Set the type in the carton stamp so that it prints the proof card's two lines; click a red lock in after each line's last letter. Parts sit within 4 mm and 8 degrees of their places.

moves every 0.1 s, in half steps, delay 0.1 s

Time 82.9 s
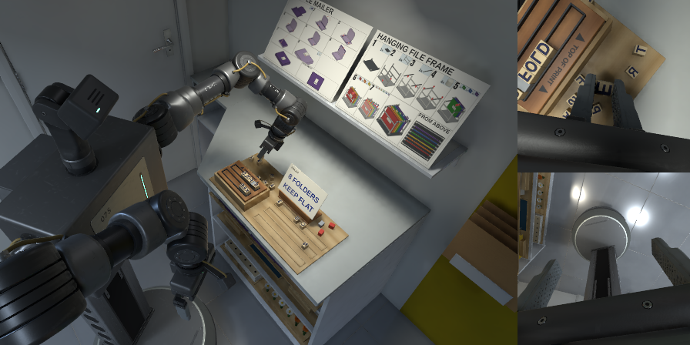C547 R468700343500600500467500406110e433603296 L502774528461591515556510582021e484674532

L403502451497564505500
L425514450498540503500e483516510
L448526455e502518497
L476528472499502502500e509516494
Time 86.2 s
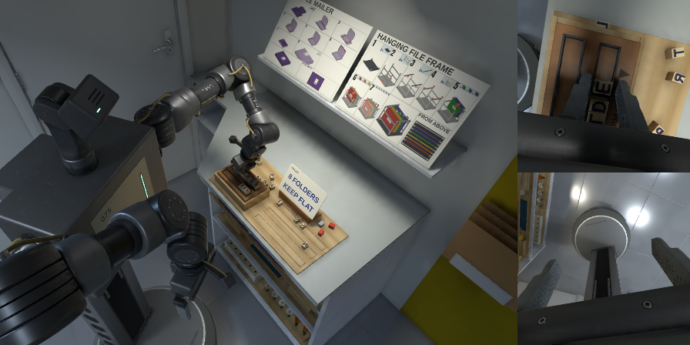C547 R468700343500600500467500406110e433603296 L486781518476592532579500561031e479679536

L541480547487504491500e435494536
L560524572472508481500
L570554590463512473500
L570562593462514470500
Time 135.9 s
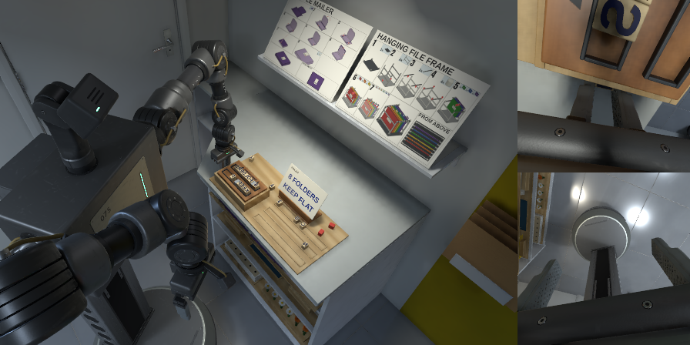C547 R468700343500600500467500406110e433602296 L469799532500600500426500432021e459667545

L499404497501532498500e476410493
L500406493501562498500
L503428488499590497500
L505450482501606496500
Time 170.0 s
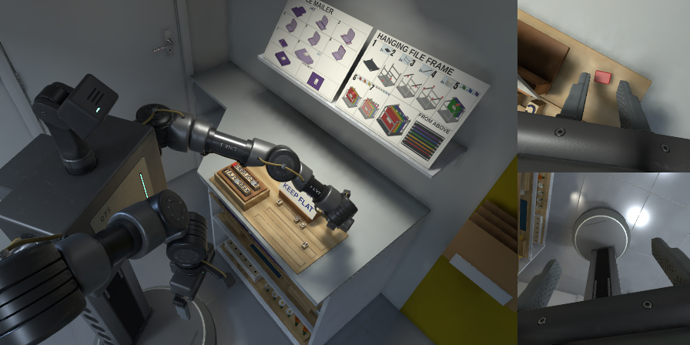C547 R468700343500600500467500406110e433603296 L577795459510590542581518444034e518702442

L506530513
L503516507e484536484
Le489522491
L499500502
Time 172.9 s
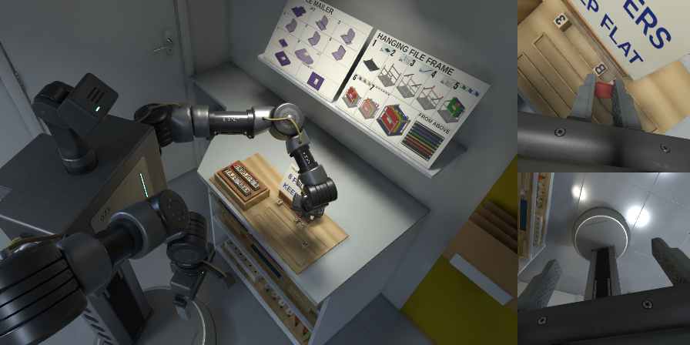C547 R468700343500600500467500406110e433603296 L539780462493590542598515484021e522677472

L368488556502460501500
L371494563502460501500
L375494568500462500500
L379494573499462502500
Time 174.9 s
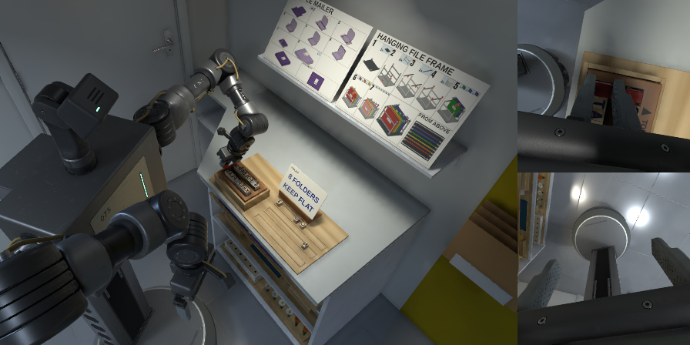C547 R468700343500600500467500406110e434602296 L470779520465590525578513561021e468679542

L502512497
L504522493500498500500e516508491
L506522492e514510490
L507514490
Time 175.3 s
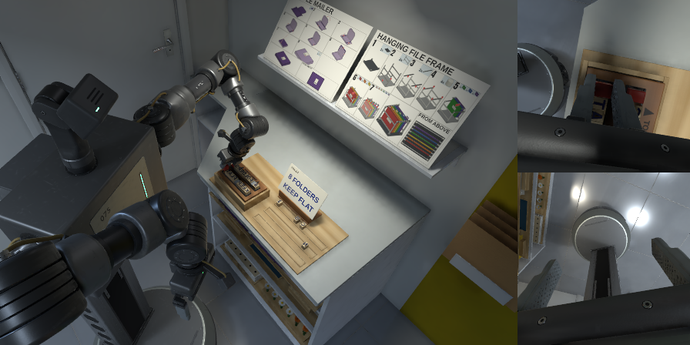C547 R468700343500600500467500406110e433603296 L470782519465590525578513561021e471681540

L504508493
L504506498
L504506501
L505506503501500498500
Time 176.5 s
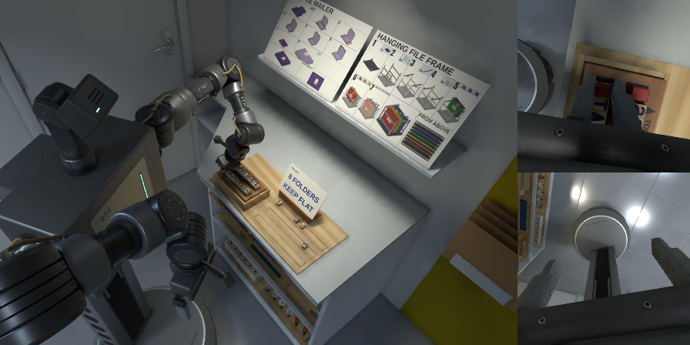C547 R468700343500600500467500406110e433603296 L471785518475591531579501562021e474682539

hold
L502508501
L502516501
L502520501
L502524501
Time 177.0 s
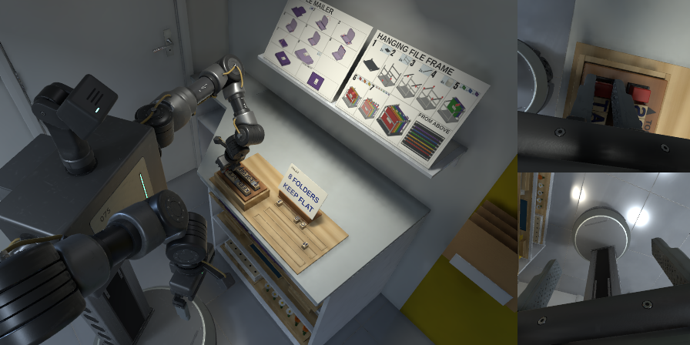C547 R468700343501600500467500406110e433603296 L471786518475591532579500562021e475682538

L502524501498500499500
hold
hold
hold
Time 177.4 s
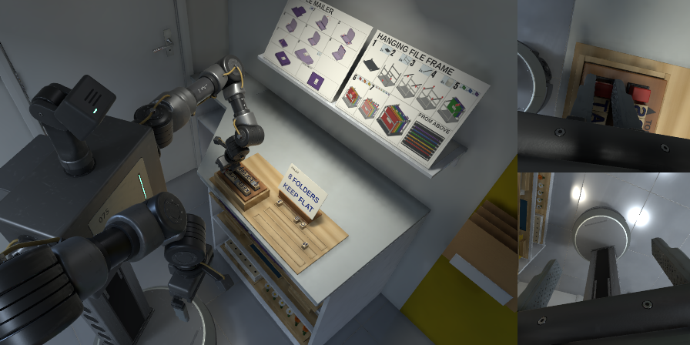C547 R468700343501600500467500406110e433603296 L471786518475591533579500562021e475682538

hold
L502514501
L502506501
L502500501
L502496501
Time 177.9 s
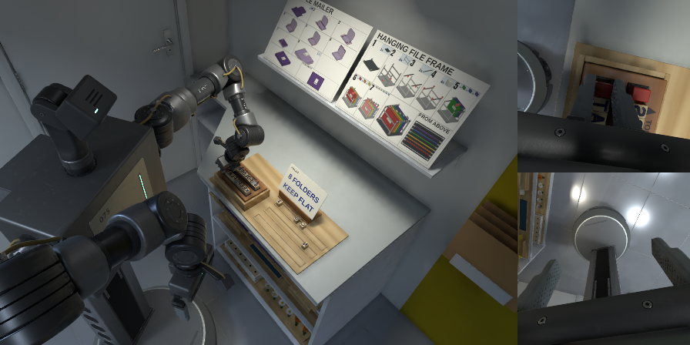C547 R468700343500600500467500406110e433603296 L471786518475591532579500562021e474682538

hold
hold
hold
hold
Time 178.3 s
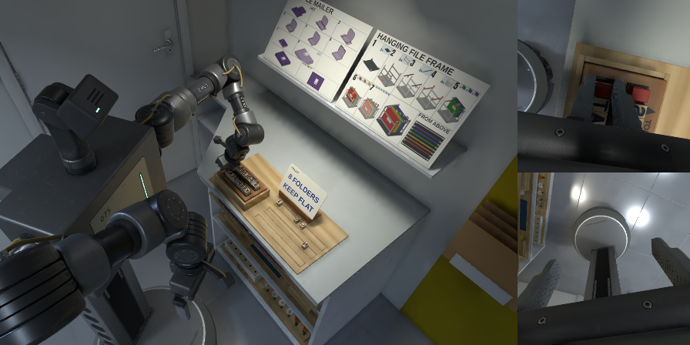C547 R468700343500600500467500406110e433603296 L471785518475591532579500562021e474682539

L503498499
L503496499
hold
hold
hold
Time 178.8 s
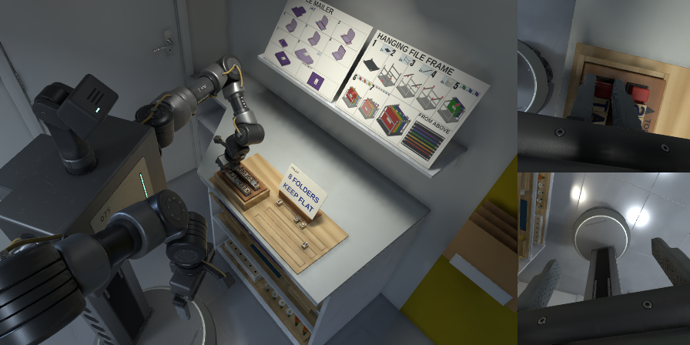C547 R468700343500600500467500406110e433603296 L471785518475591532579500562021e474682539

L502492501
L501484503500500500500
L499476504497500505500
L495472504491500511500
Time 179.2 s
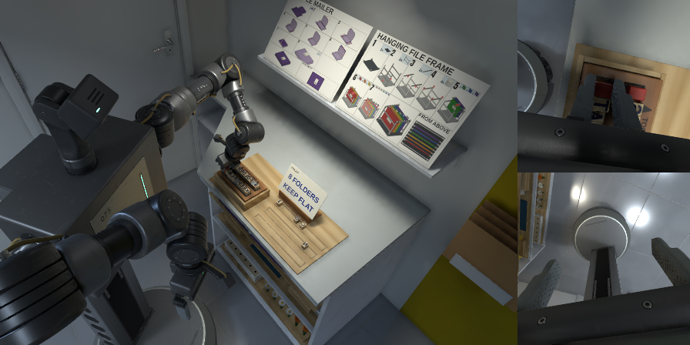C547 R468700343500600500467500406110e433603296 L471782519474591531579502562021e472681540

L496476502488500514500
L497482501488500514500
L500490500493500510500
hold
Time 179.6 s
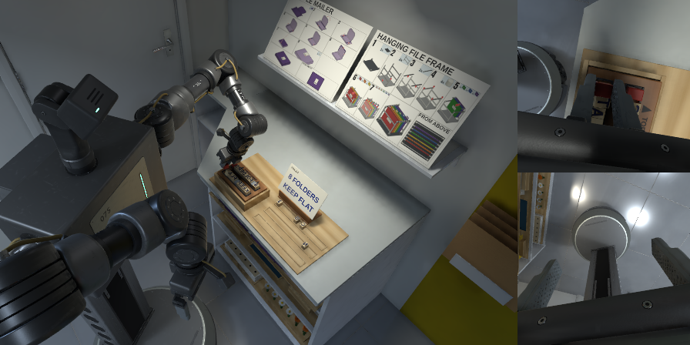C547 R468700343500600500467500406110e433603296 L470778519466591525578513561021e468680542

L500500500
hold
hold
hold
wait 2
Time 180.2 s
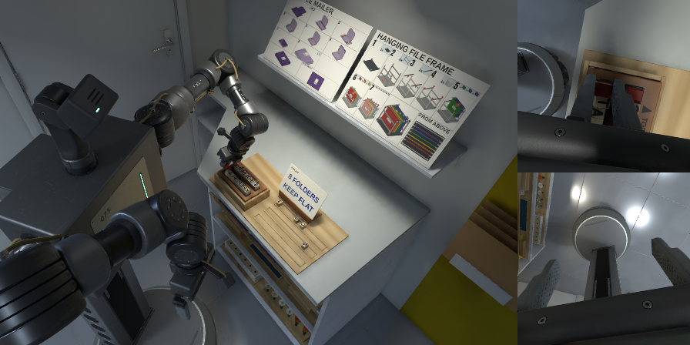C547 R468700343500600500467500406110e433603296 L470778519466591525578513561021e468680542

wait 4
L503492502491498492500e459492518
Re503500499 L508484506481496485500e433474528
L515482510486498486500
L520482516497500493500
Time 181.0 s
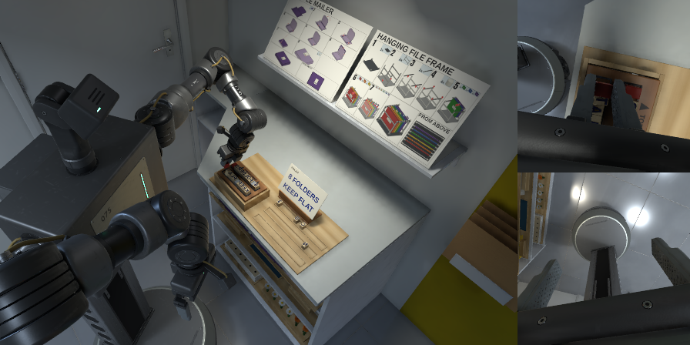C547 R468700343500600500467500406110e434603296 L471777519470594518578513561021e460678545

L524486514503500495500
L522496507
L517500507503500499500
L516502508504500501500
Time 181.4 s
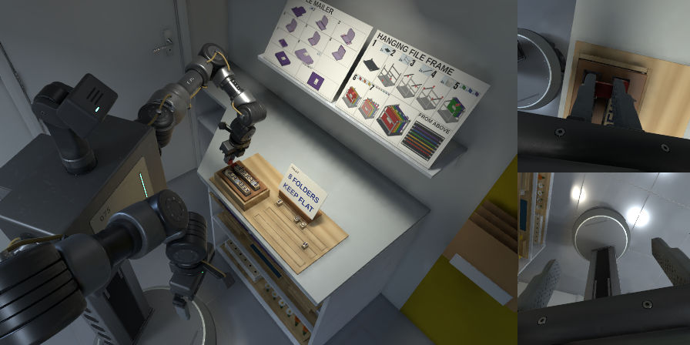C547 R468700343500600500467500406110e433603296 L475775522473594519578510561021e460677545

L514502507
L514502507503500499500
L514500507503500499500
L517500507
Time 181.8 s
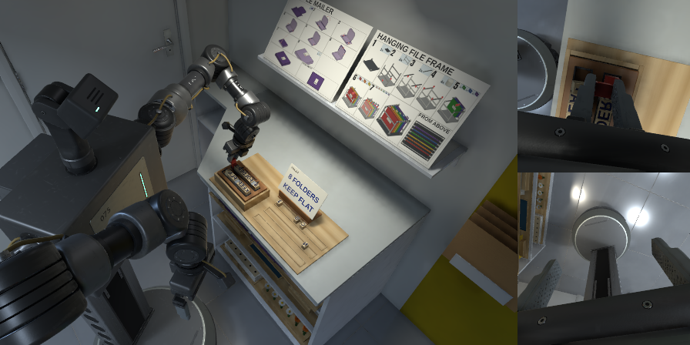C547 R468700343500600500467500406110e433603296 L478775523473594521578509562021e463678544

L517502507503500499500
L516502508503502499500
L515500510504502498500
L515500510504500498500
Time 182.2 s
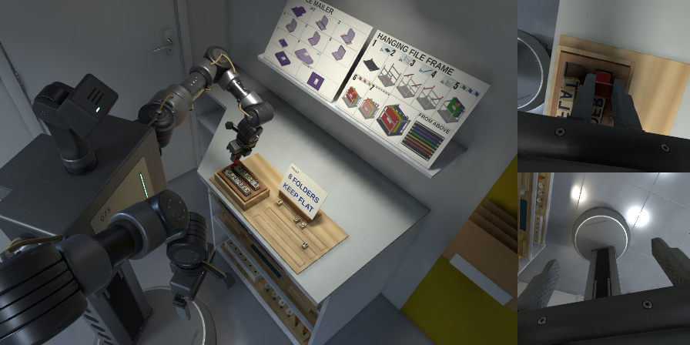C547 R468700343500600500467500406110e433603296 L482775525473594523579508561021e464678543

L514502507
L514508507503500499500
L516510508503500499500
L520512509504500501500
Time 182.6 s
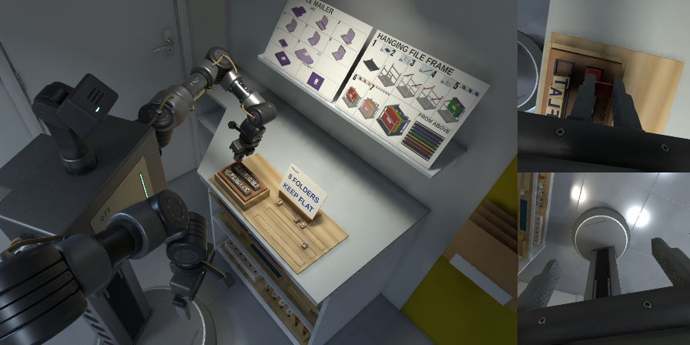C547 R468700343500600500467500406110e433603296 L485776527474593524579506562021e466679542

L522510510504500501500
L522510510
L520510509503500499500
L519512511504500498500
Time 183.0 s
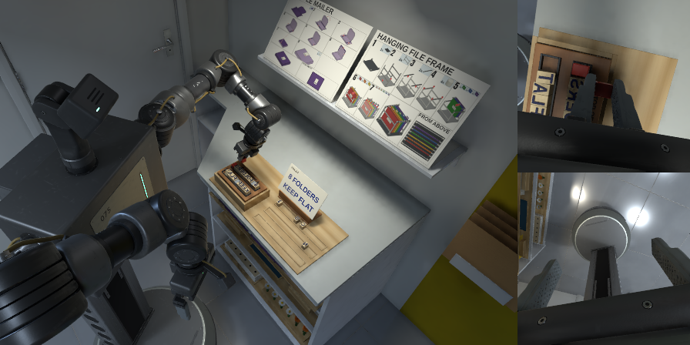C547 R468700343500600500467500406110e433603296 L489779529474593527578505562021e470681541

L519512511
L520512509503502499500
L530532513506500499500e523528484
L542564521508500498500e539544473
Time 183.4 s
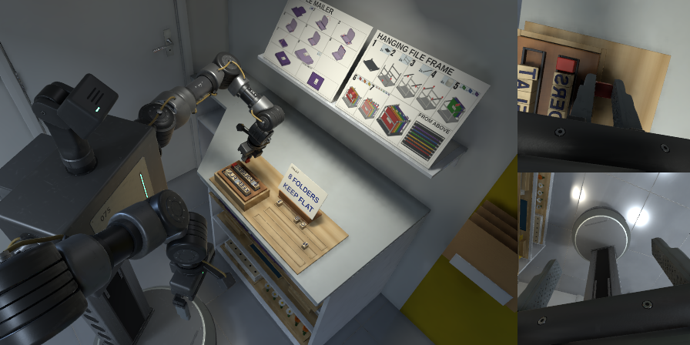C547 R468700343500600500467500406110e433603296 L493781531474592529579503561021e473683539

L540582522e546546468
L532578514e536540471
L514556507
L502534501
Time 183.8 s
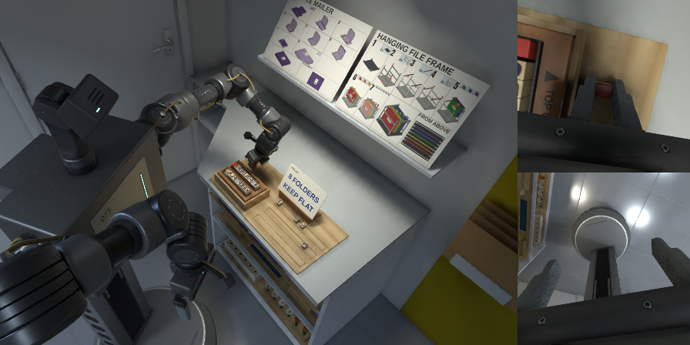C547 R469700343500600500467500406110e433603296 L500796534474591532579501562021e480692533

L500512500
L498504499
L500500500
hold
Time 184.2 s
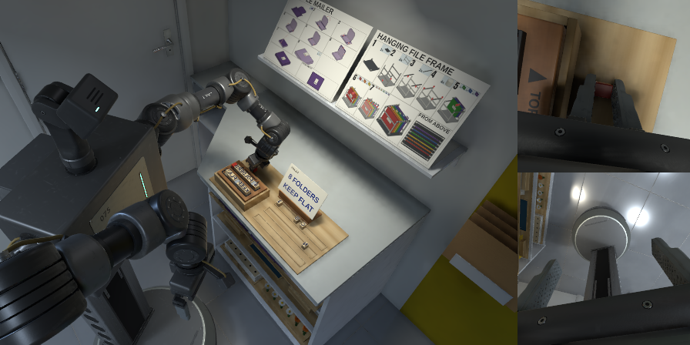C547 R468700343500600500467500406110e433603296 L500799534475592532579500562021e481693533

hold
L500498500502500501510
hold
hold
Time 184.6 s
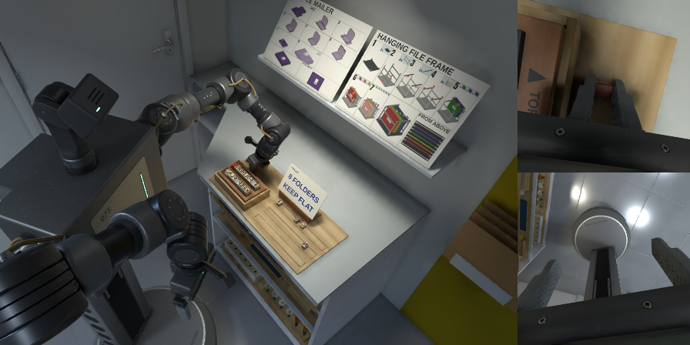C547 R468700343500600500467500406110e433603296 L500799534475591532579500562021e481693532

hold
L498498499
L498484499
L498464499497500501500
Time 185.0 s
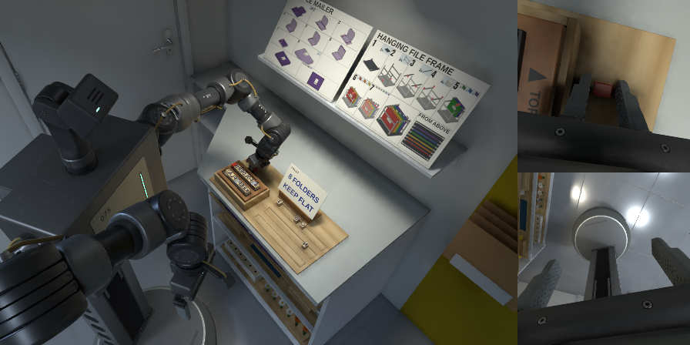C547 R468700343500600500467500406110e433603296 L500799534475591532579500562031e481692533

L493430496488500499500
L478408486477498502500
L456408468463498502500
L434430451452496504500
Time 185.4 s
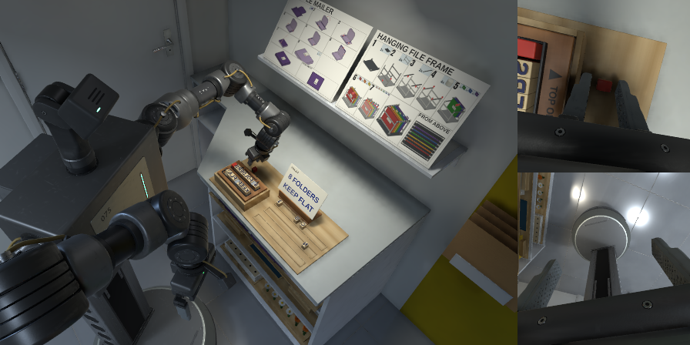C547 R468700343500600500467500406110e434603296 L498785532474594523578507562031e471682540

L418454440445492504500
L416476439446490505500
L426494445453492505500
L442504457466492504500e458484513
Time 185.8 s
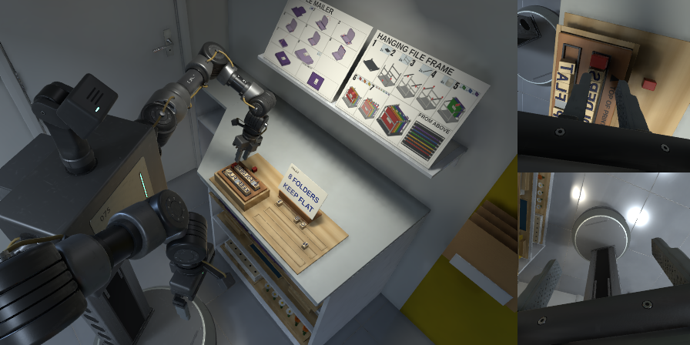C547 R468700343500600500467500406110e434603296 L482777521471595488575530559031e456673546

L464508471482494502500
L481508485
hold
hold
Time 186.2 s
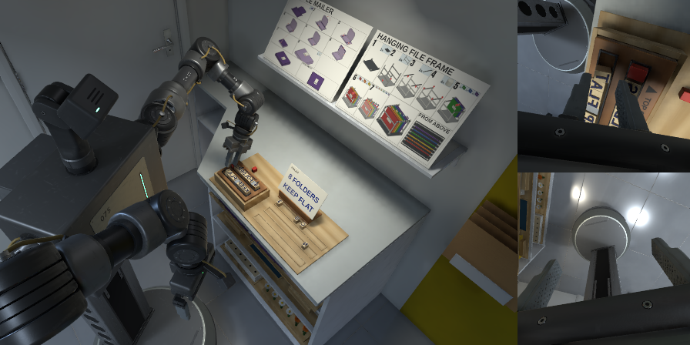C547 R468700343500600500467500406110e433603296 L476778516471593477573537557031e453672547

hold
L495514497501502498500
L492526494502502497500
L490530493
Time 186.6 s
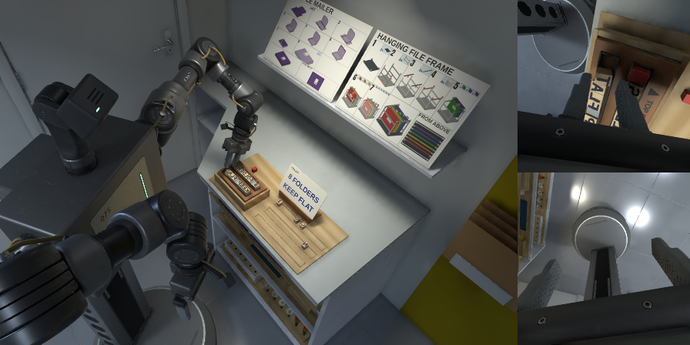C547 R468700343500600500467500406110e433603296 L475781516471593478574536557031e454673547

L493524496502500497500
L495518497501500498500
L495512497
L497508498
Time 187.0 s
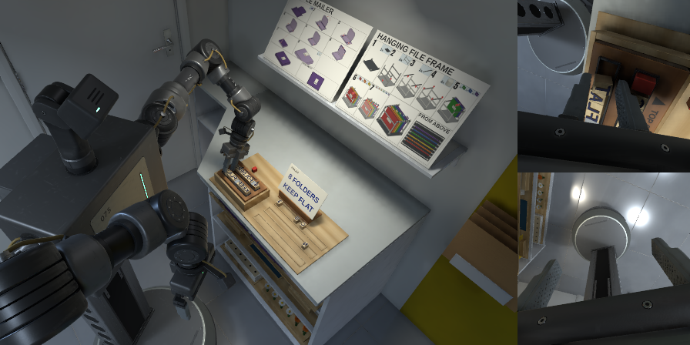C547 R468700343500600500467500406110e433603296 L474785515472594478574535557031e455674547

hold
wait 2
L500500500500500500486
hold
hold
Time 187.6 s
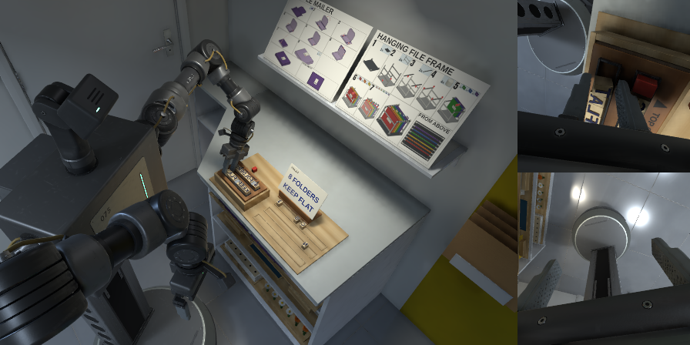C547 R468700343500600500467500406110e433603296 L474785515472594478574535557024e455674547

hold
L500498500
L499494502500500500495
L499492502506500494500
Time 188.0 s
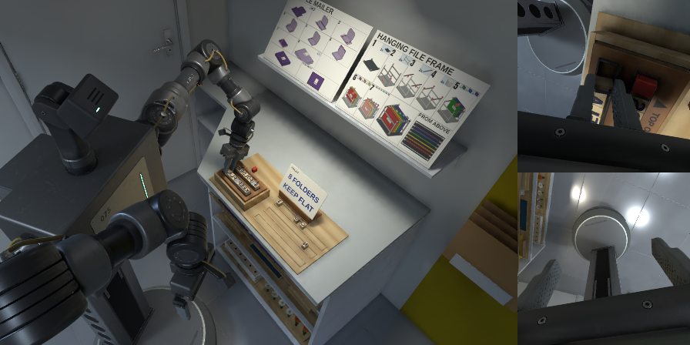C547 R468700343500600500467500406110e433603296 L474785515472594478574535557021e455674547

L497490501514500483500
L496490499519500475500
L494490498519500475500
L496494499514500483500
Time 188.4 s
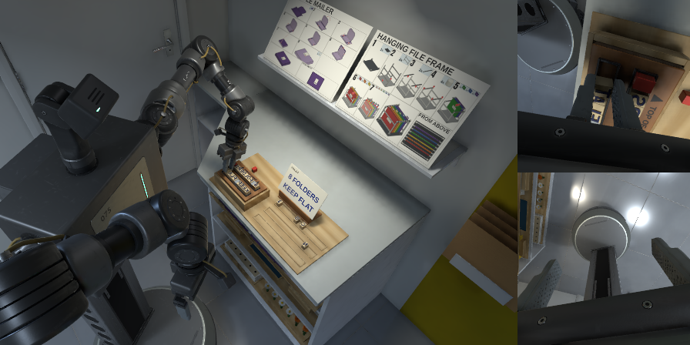C547 R468700343500600500467500406110e433603296 L473783515486598489578518560021e449670548

L498498499506500492500
hold
hold
hold
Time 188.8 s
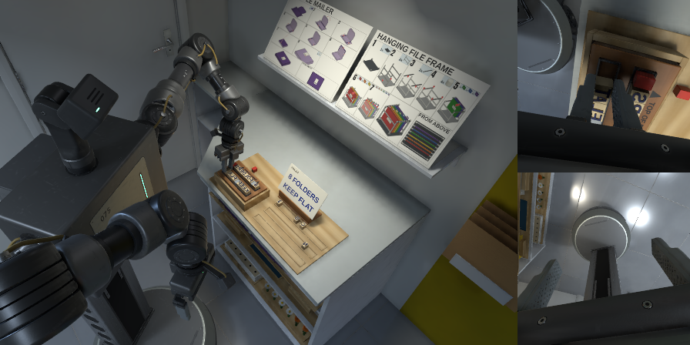C547 R468700343500600500467500406110e433603296 L473783515489599491579514560021e448669548

L499506502501498498500
L499510502
L501510503
L504506501
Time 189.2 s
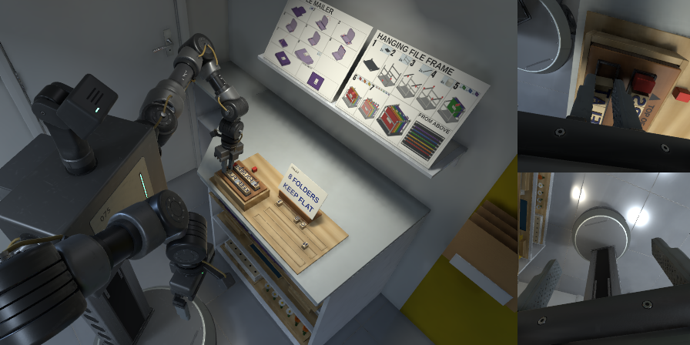C547 R468700343500600500467500406110e433603296 L473784516490599492578513561021e448669548

L504506498506500494500
L501506496512500486500
L499506497513500485500
L498504499511500488500
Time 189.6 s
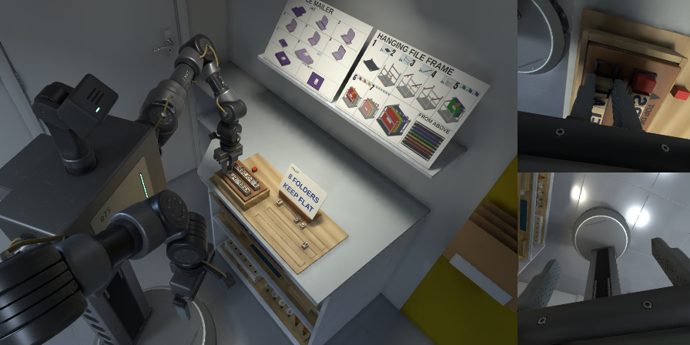C547 R468700343500600500467500406110e433603296 L473786515497600498579504562021e448670548

hold
hold
hold
L500502500500500500510
hold
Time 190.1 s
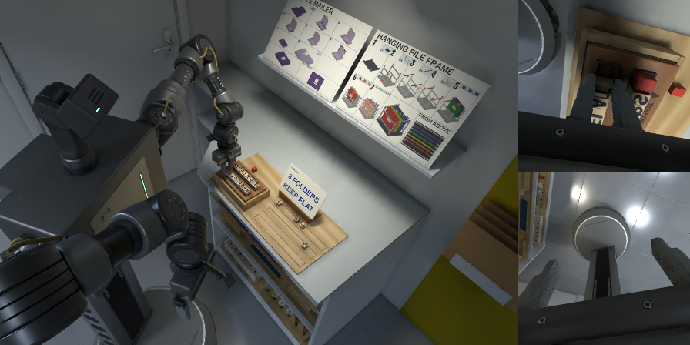C547 R468700343500600500467500406110e433603296 L473786515500600500579500562021e449670548

hold
hold
L500496500
L500482500
